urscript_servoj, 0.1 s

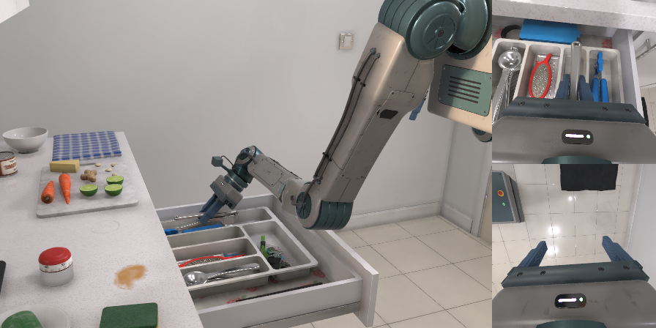R joints 42 5 78 17 -109 90, 720 -244 316, 17 20 -96, 98 5 18, 110. L joints 15 12 75 -33 -88 -92, 556 501 103, -1 71 -70, 100 0 -1, 18. Torso joints 920. Camera -626 795 702, 89 -31 -34, -33 -94 1
servoj([0.7285, 0.0916, 1.3529, 0.2957, -1.9009, 1.5700]) # right
rq_move(0) # right
servoj([0.2659, 0.2162, 1.3017, -0.5800, -1.5370, -1.6117]) # left
rq_move(214) # left
set_torso([0.920])

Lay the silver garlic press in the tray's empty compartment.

servoj([0.7279, 0.0924, 1.3534, 0.2970, -1.9009, 1.5699]) # right
servoj([0.2667, 0.2171, 1.2531, -0.5765, -1.4932, -1.5856]) # left
rq_move(255) # left
